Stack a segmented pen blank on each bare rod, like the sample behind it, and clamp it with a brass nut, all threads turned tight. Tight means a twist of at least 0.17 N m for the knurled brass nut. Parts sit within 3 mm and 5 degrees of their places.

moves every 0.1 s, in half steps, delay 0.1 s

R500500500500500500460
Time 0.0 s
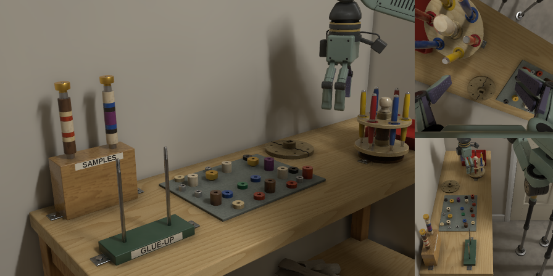C518 R573558500500600500454500411120e651527464

R492500497500498500460
R478500493500496500460
R453500486498480496460
R427500476498454493460
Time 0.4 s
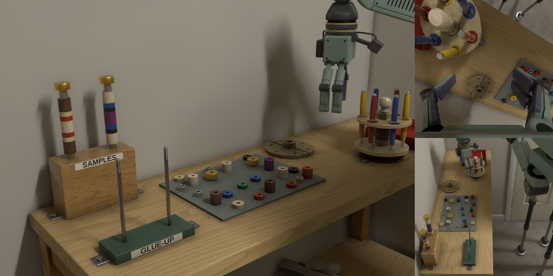C518 R568558498501600499460500408099e647526467

R408500471499430489460e413492546
R398502468498412486460e397490546
R398502468500406484460e391494541
R395502468504402485460e393474523
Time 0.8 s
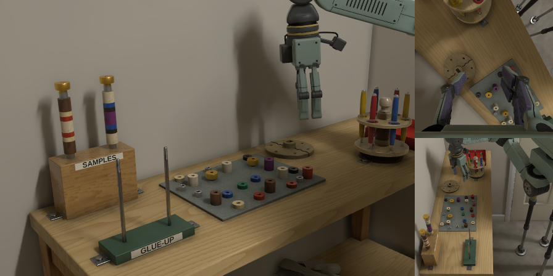C518 R548558491511599502519500402062e626525476

R395500468507402485460e399466509
R396498467510402487466e401480509
R398500468510406490500e411498509
R397502469513404493500e417502506
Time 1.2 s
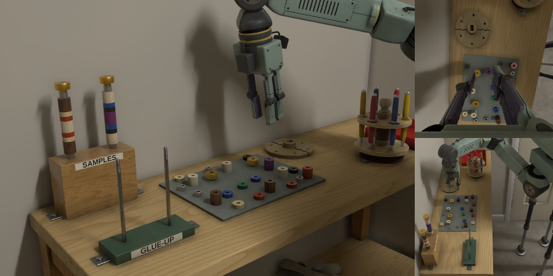C518 R528558484515598516574500433031e609521477

R398506471515410494500e425504502
R403512472512420497500e433508501
R428518479508444499500
R456522488504470501500
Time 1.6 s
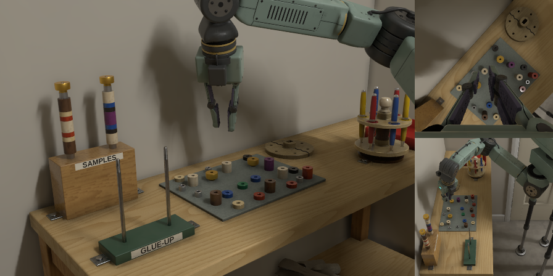C518 R506560477503595532600499492019e590522477

R481518495
R493508499500498503500
R500502500
hold
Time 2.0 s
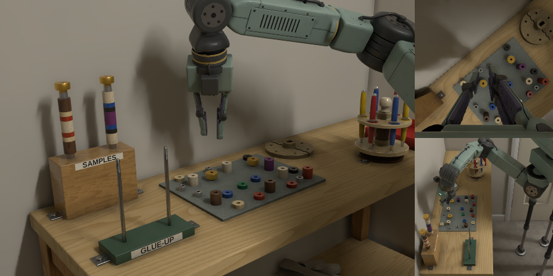C518 R503563476501595533600500497019e588524478

hold
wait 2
Re501492496
Re506474489
Re510456480
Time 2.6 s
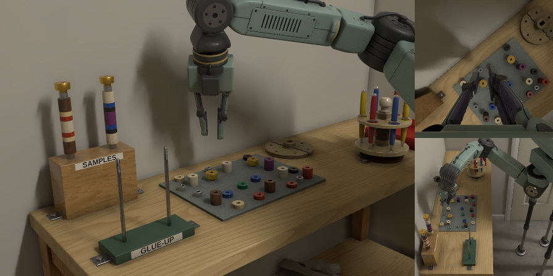C518 R503563476501595532600500497019e589523478

Re511450476
R500500500e510454475
Re505472484
hold
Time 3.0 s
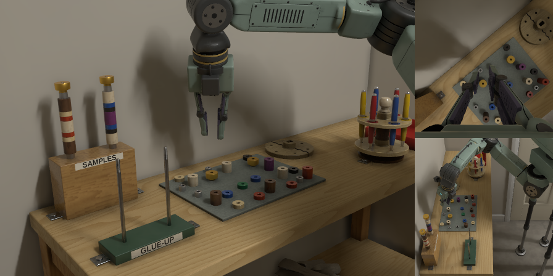C518 R503563476501594533600500497019e591512472

hold
R496508505
R493518509e490528515
R489536514e486546524
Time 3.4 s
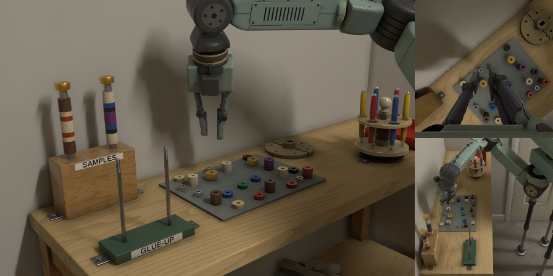C518 R503564477501595533600500497019e591515474

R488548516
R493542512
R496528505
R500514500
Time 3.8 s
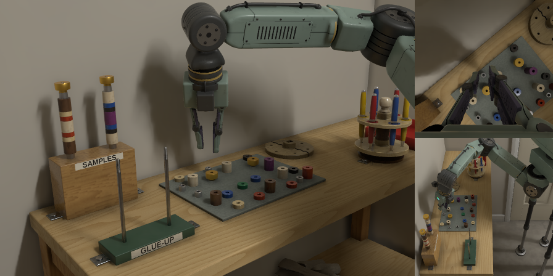C518 R501572480501595532600500496019e589521476

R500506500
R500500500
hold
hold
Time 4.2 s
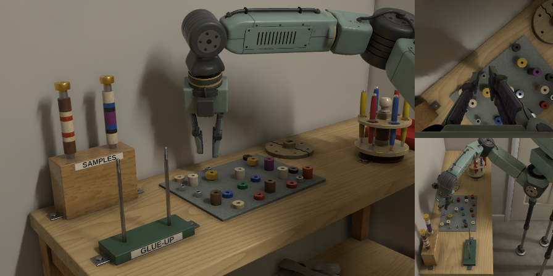C518 R501574480501595532600500497019e589522477

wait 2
R500510500
R500520500
R500530500
R500534500
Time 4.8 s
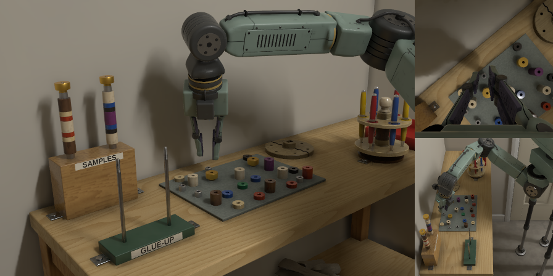C518 R501576480501595532600500497019e589523477

R500532500
R500524500e499504502
R500512500
hold
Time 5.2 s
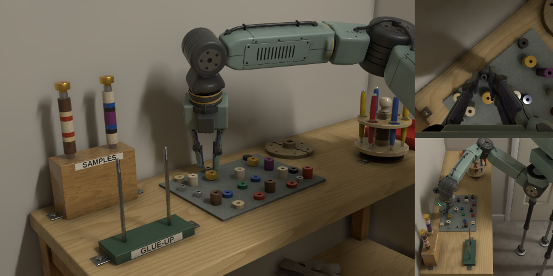C518 R501582480501595532600500497019e589525478

R500500500
R500500500500500500481
hold
hold
hold
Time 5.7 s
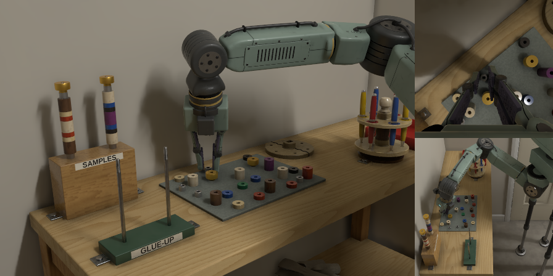C518 R501583480501595533600500497014e589525478

hold
hold
hold
hold
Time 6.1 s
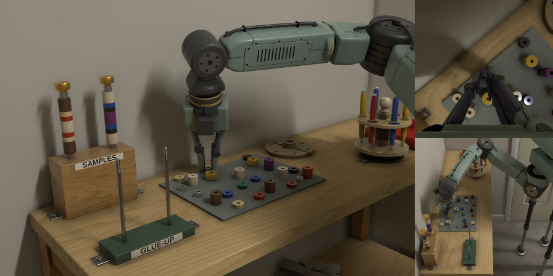C518 R501583480501595533600500497012e589525478

hold
hold
R500488500
R500472500
R501446498
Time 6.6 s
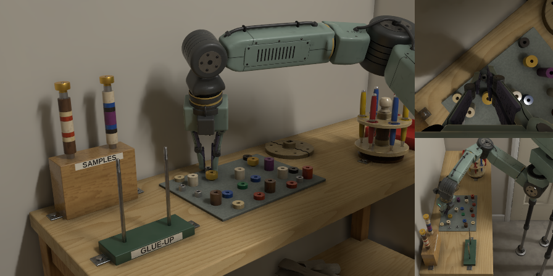C518 R501582480501595533600500497012e589525478

R501426493500496500500e501468486
R495424471500486500500e493480489
R488432447500476500500e482498496
R484446426501470498500
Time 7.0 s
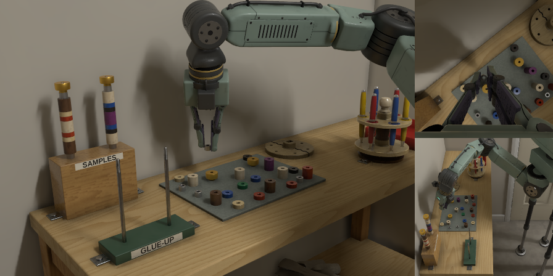C518 R501568477499595532600501501012e589520476

R483458418501468498500
R484462414500464500500
R484464411498464499500e477484487
R484466414498466499500e474480485
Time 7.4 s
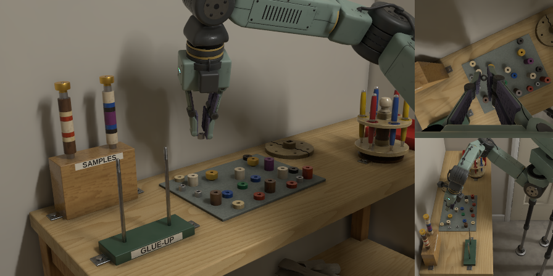C518 R497557460491594532597500525012e584519475

R483466412498464499500e470482484
R483466412499464502500e468486482
R484466411500464500500e465486480
R484466411500466500500e460486479
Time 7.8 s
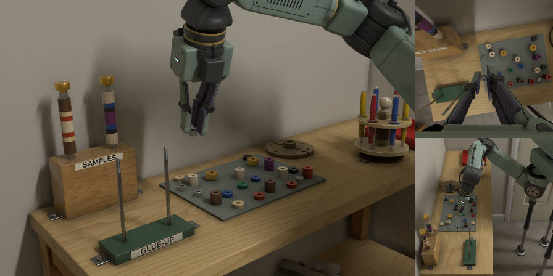C518 R494549438483594528585500553012e576514470

R483470412500466500500e459486478
R483478415498470499500e459488475
R486486420497476500500e460492476
R490498441499486502500e466502486
